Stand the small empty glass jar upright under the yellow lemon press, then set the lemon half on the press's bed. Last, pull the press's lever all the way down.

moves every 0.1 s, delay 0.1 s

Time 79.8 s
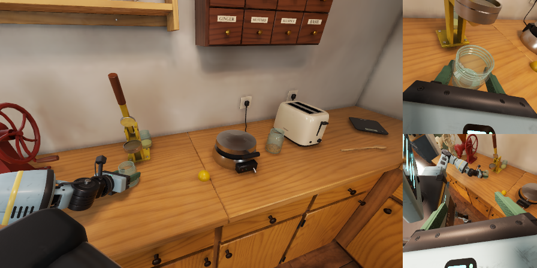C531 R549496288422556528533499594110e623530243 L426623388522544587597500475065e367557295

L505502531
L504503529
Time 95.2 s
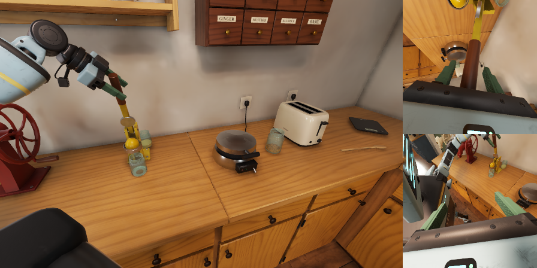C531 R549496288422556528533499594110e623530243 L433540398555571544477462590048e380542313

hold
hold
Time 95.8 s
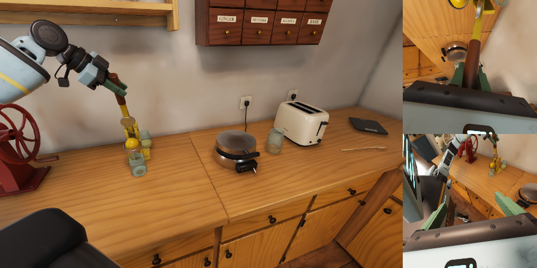C531 R549496288422556528533499594110e623530243 L433540398555571544477462590026e380542313

L505508483508510505500
L507511478510512507500
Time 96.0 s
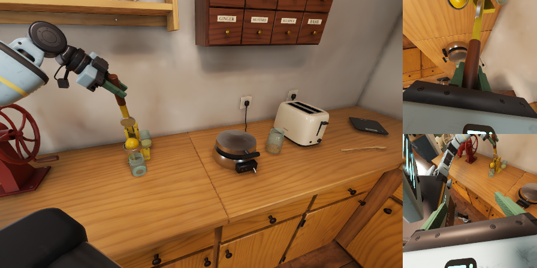C531 R549496288422556528533499594110e623530243 L434541396556570544482458589025e379543312

L507513478510512507500
L507514478510513507500
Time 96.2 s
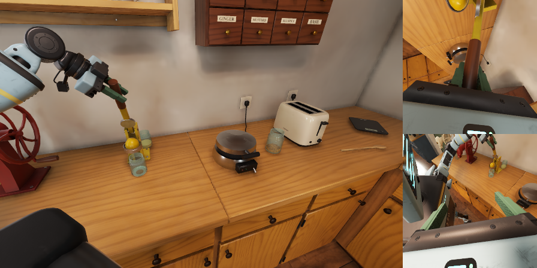C531 R549496288422556528533499595110e623530243 L436544391556570545493450586025e376545309

L507516478510513507500
L507518478510513507500
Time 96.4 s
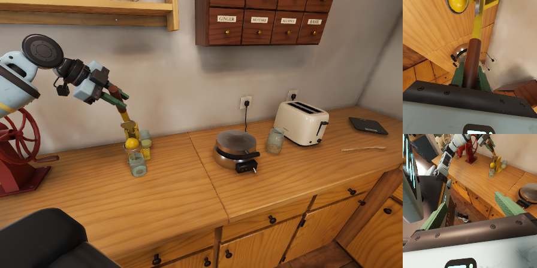C531 R549496288422556528533499595110e623530243 L437547386556569545504443582025e373548305

L507520478510513507500
L507522479510513507500
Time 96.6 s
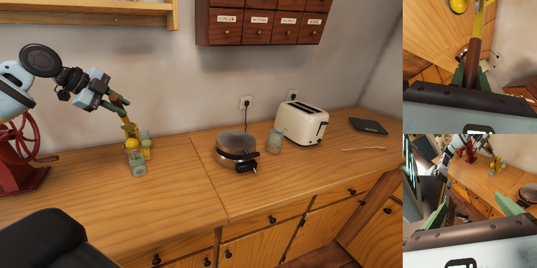C531 R549496288422556528533499595110e623530243 L439553380557568546517436575025e369551299

L507524479510512507500
L507527480510512507500
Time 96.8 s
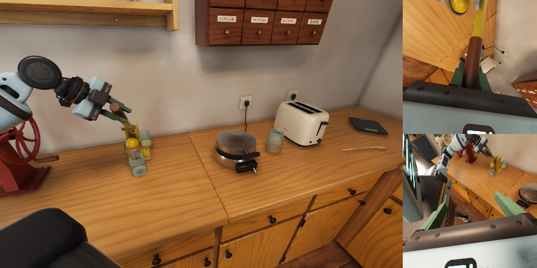C531 R549496288422556528533499595110e623530243 L441556377557568546525432569026e368552297

L507529480510513507500
L506533481510513508500
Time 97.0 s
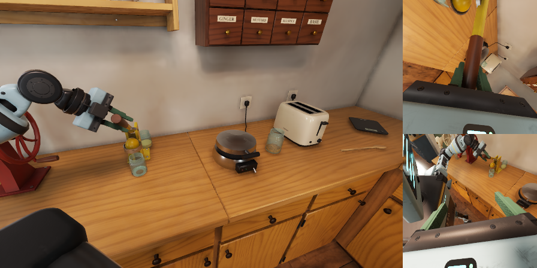C531 R549496288422556528533499595110e623530243 L442563373558567547535428560027e366554293

L506535483510513507500e494510483
L505537486510512507500e495510484
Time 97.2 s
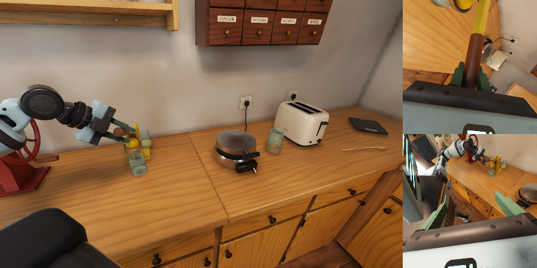C531 R549496288422556528533499595110e623530243 L444572368558566547546425548027e364557286

L504538488510512507500e495507484
L503536491509511507500e496504487
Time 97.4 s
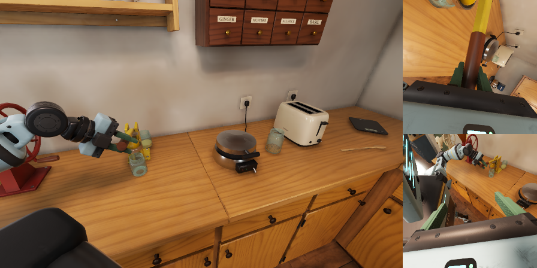C531 R549496288422556528533499595110e623530243 L445581366559565547554425537028e363559283

L502533494508510506500
L501530496507508505500
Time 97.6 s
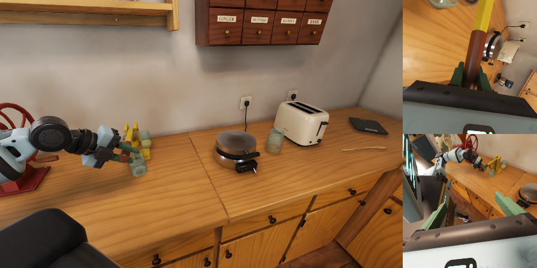C531 R549496288422556528533499594110e623529243 L445586364559566547559425531028e362559281

L501526498506507504500
L500530498504507505500
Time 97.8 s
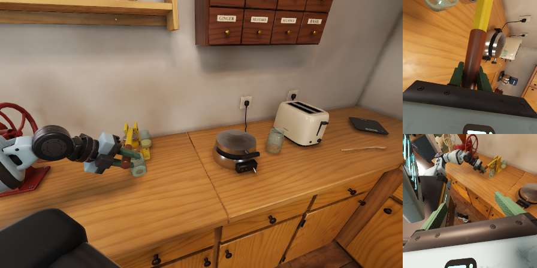C531 R549495288422556528533499595110e623529243 L445592364560564548562425522029e361559280

L498530499504506504500
L498515501505504502500
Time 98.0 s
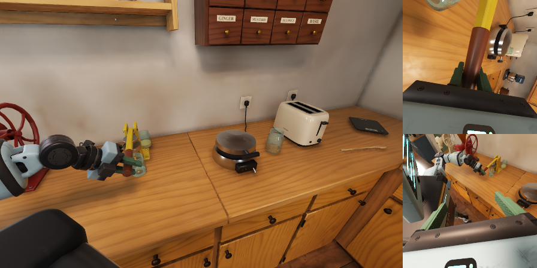C531 R549495288422556528533499594110e623529243 L445598363560565547566427517028e361558279

L498511500503503502500
L498506500502502501500
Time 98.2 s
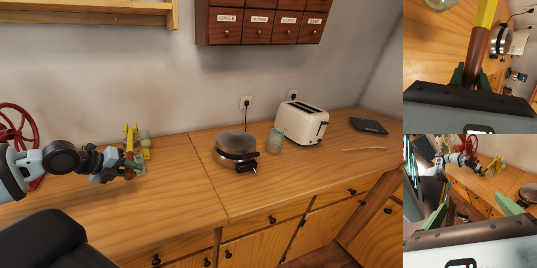C531 R549495287422556528533499594110e623529243 L445601364560564548567427514028e362558280

hold
hold
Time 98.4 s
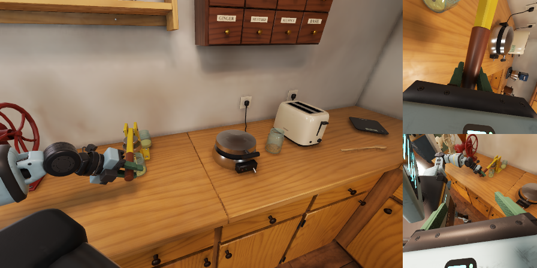C531 R549495288422556528533499594110e623529243 L445601364560564548567427513028e361558280

hold
L498505500501502501500
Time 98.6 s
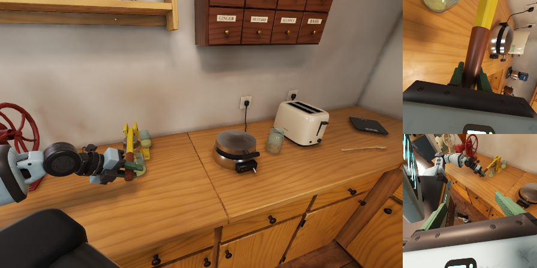C531 R549495288422556528533499595110e623529243 L445601364560564548567427513028e361558280

L498507500
hold
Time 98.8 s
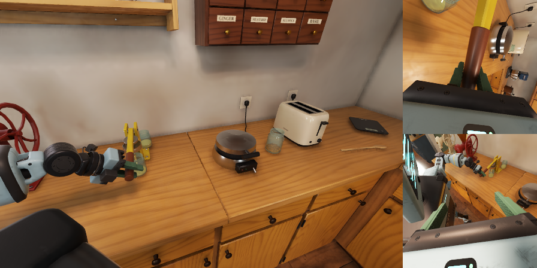C531 R549495288422556528533499594110e623529243 L445601364561563548567427512028e362558280

L498508500500501502500
hold
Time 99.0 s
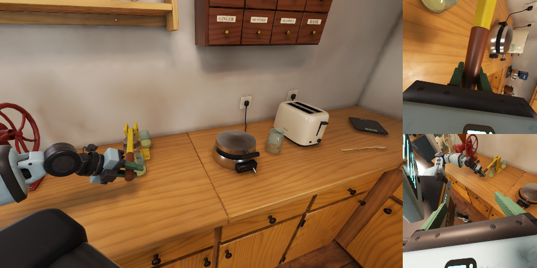C531 R549495288422556528533499594110e623530243 L445601364560563548567427511028e361558280

hold
hold
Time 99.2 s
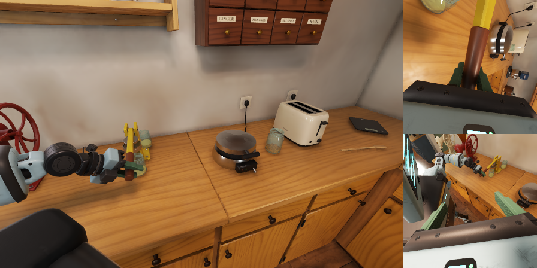C531 R549495288422556528533499594110e623530243 L445601364560563548567427511028e361558280

hold
hold
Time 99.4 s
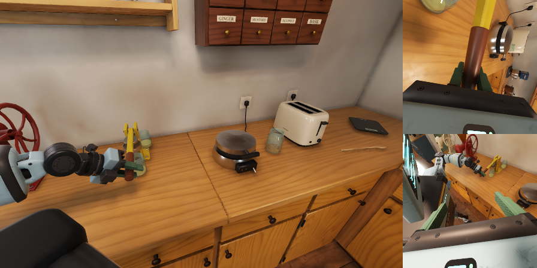C531 R549495288422556528533499594110e623530243 L445601364560563548567427511028e361558280

hold
hold
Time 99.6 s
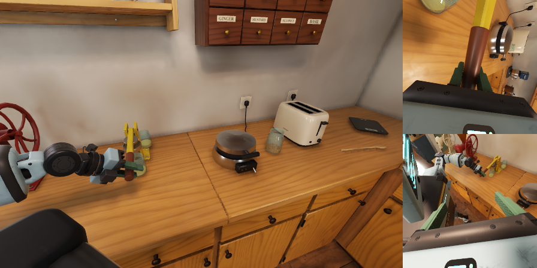C531 R549495288422556528533499594110e623530243 L445601364560563548568427511028e361558280

hold
hold
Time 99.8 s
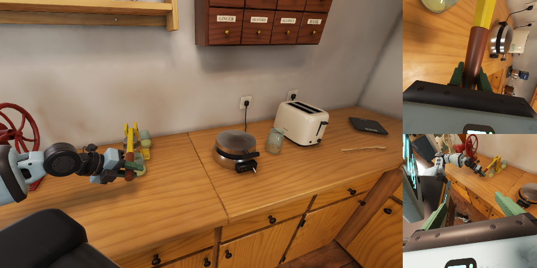C531 R549495288422556528533499594110e623529243 L445601364560563548568427511028e361558280

hold
L498494499497498499500e499504497
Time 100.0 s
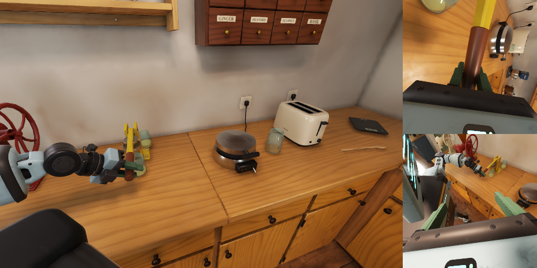C531 R549495288422556528533499594110e623529243 L445601364560563548568427511028e361558280

L498480498493494497500e500504498
L498462500491490495500e499501499
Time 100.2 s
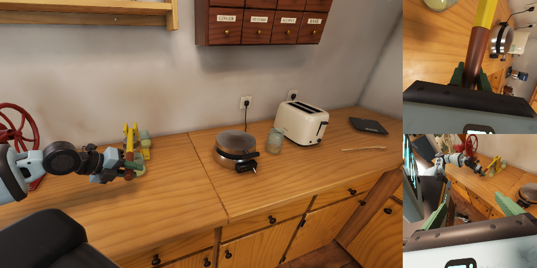C531 R549495288422556528533499595110e623529243 L446597363560564547565426518028e361559279

L497455503489488495500e501498506
L496453507489488494500e503497511
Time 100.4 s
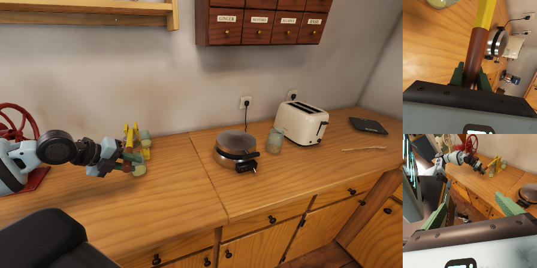C531 R549495288422556528533499595110e623530243 L445587364559565547559425530028e362559281

L495455511489488493500
L494458515489487493500
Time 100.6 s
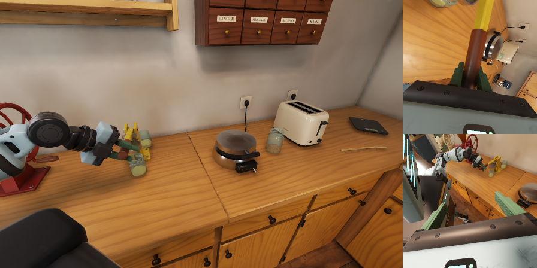C531 R549495288422556528533499594110e623529243 L445577366559566546552425541028e362558283

L493460517488487493500
L492464519489487493500
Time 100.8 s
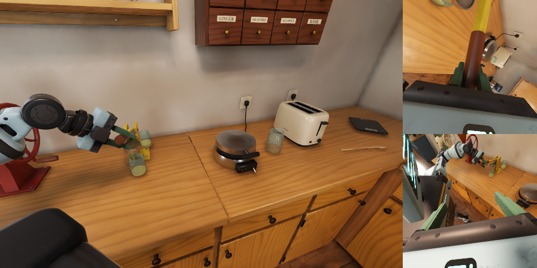C531 R549495288422556528533499594110e623529243 L444571368558567546546426550027e363557286

L491467521489486493500
L491470522488486493500
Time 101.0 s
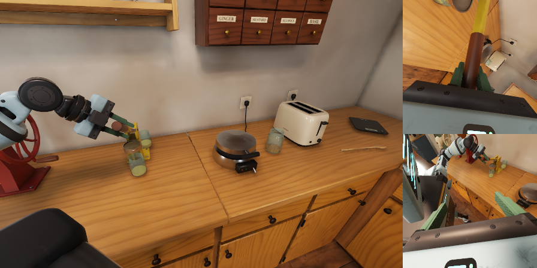C531 R549495288422556528533499594110e623529243 L442563372558568546536429560027e365555290

L491473523488486492500
L491476524488485492500
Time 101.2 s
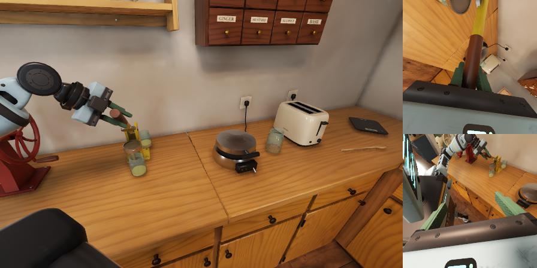C531 R549495288422556528533499594110e623529243 L440555378558568545523434571026e368552297

L492479523489486493500
L492481523489486493500
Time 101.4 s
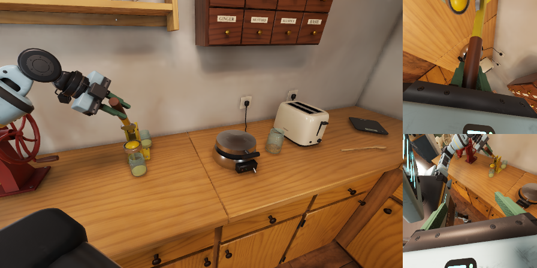C531 R549495288422556528533499594110e623529243 L439551382557569545515437576025e369551300

L492482524488485492500
L492484524488485492500
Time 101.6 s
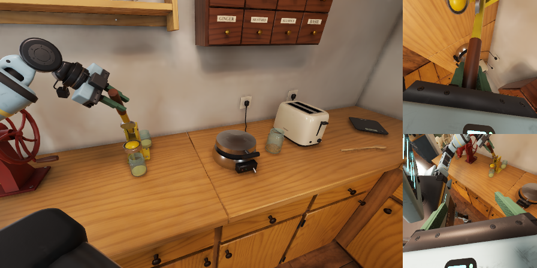C531 R549496288422556528533499594110e623530243 L437547386557569545504444583025e372549304

L492486523489486493500
L493488522490487493500
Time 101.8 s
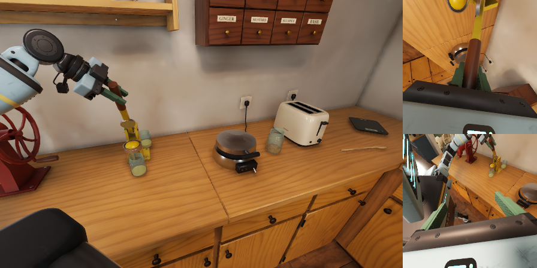C531 R549495288422556528533499594110e623529243 L436544391556570544492451587025e375547308

L494491518491489494500e510489511
L496495511495493496500
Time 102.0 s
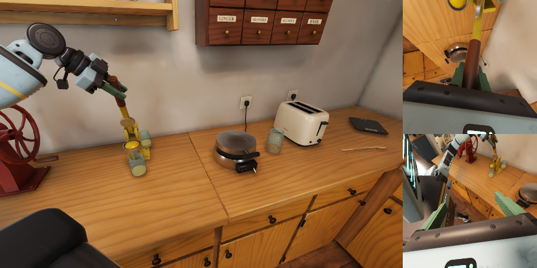C531 R549495288422556528533499594110e623529243 L434541397556571544480460590025e379543312

hold
hold
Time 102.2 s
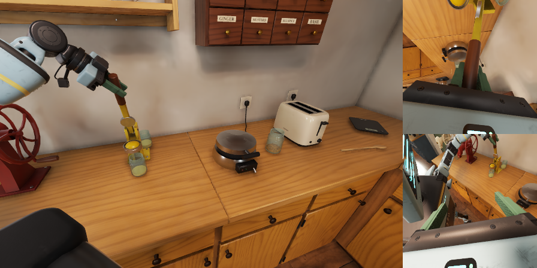C531 R549496288422556528533499594110e623530243 L433541398556571544478462590026e379543313

L500499500500499500500
hold
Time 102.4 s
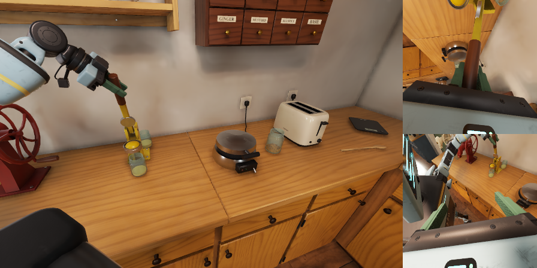C531 R549496288422556528533499594110e623530243 L434541398556571544478462590026e379543313

hold
hold
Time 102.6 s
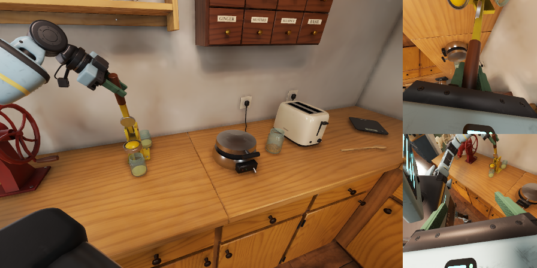C531 R549496288422556528533499594110e623530243 L433541398555571544477462590026e380543313

hold
L500500499500500500540
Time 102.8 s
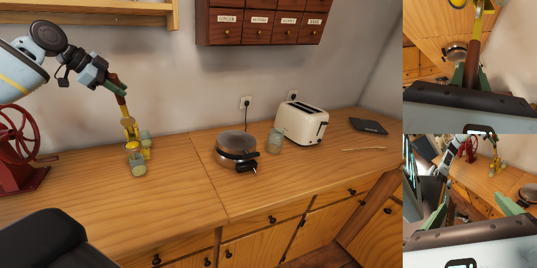C531 R549496288422556528533499594110e623530243 L433541398555571544477462590026e380543313

L500500499500500500540
L500500500500500500538
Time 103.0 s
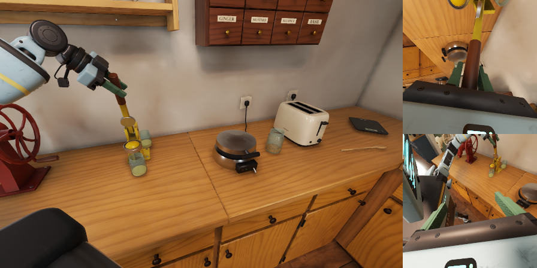C531 R549496288422556528533499594110e623530243 L434541398555571544478462590047e380543313

hold
hold
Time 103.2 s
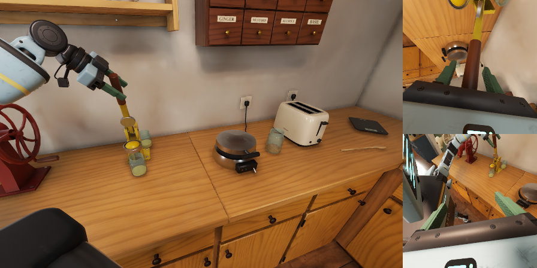C531 R549496288422556528533499594110e623530243 L433540398555571544478462590068e380543313

L500500500
L495497497500500500540
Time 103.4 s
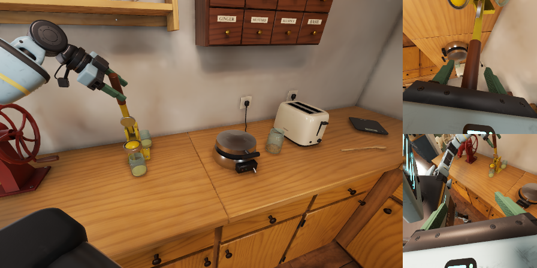C531 R549496288422556528533499594110e623530243 L434541398555571544478462590070e380543313

L485492493
L475488485
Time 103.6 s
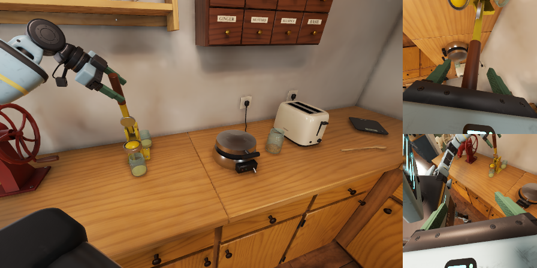C531 R549496288422556528533499594110e623530243 L430539396555571544478462590099e379543312

L469486474
L476490465
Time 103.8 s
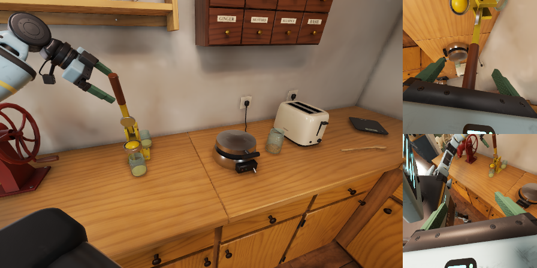C531 R549496288422556528533499594110e623530243 L426537393555571544478462590110e377543310

L492499458
L504504461500500500500
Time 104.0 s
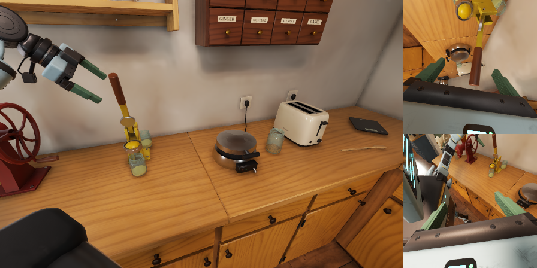C531 R549496288422556528533499595110e623530243 L421535385555570544477462590110e374545306

L507505473
L506504486
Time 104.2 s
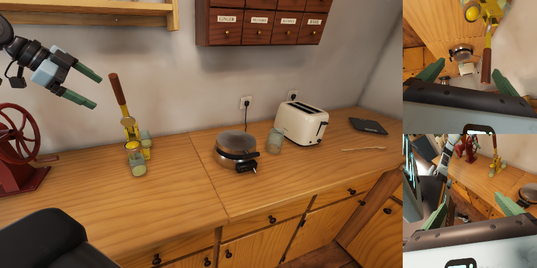C531 R549496288422556528533499595110e623530243 L422536377555570545477461589110e370549301

L503502495
hold
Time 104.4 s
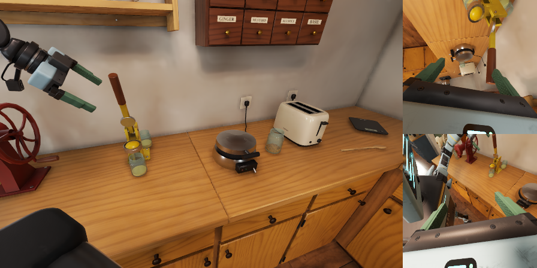C531 R549496288422556528533499595110e623530243 L424537374555570544477462589110e369550299

hold
L500500500
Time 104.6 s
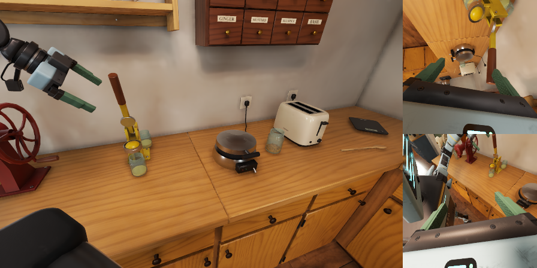C531 R549496288422556528533499595110e623530243 L423537374555571544477462590110e369550298

hold
hold
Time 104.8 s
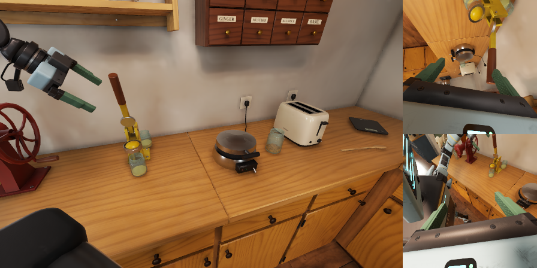C531 R549496288422556528533499595110e623530243 L423537374556571544477462590110e369550298

hold
hold
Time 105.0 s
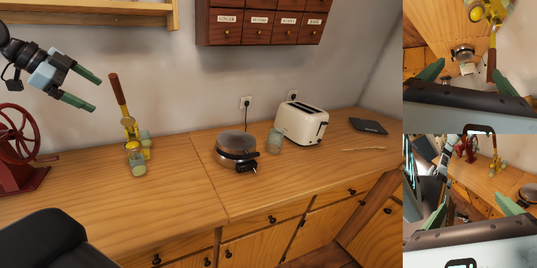C531 R549496288422556528533499594110e623530243 L423537374556571544477462590110e369550298

hold
hold
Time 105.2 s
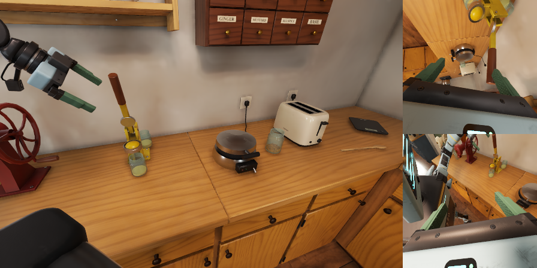C531 R549496288422556528533499594110e623530243 L423537374556571544477462590110e369550298

hold
hold
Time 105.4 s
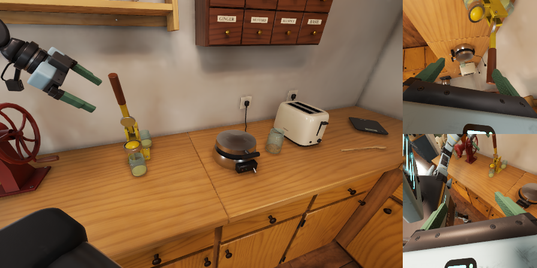C531 R549496288422556528533499594110e623530243 L423537374556571544477462590110e369550298

hold
hold
